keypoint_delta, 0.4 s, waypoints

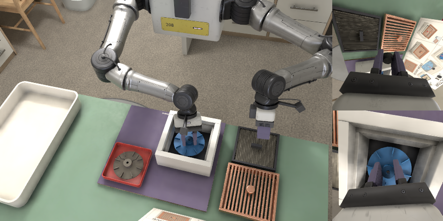R 4 987 574, 3 87 -49, -100 0 -6, 29. L 245 874 527, 0 91 -41, -27 -39 -88, 23. Base. Camera 1062, -7 81 59, 100 8 0

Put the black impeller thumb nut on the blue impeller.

R500517500471501498528501502 L500500500506509520494491480 B500500500
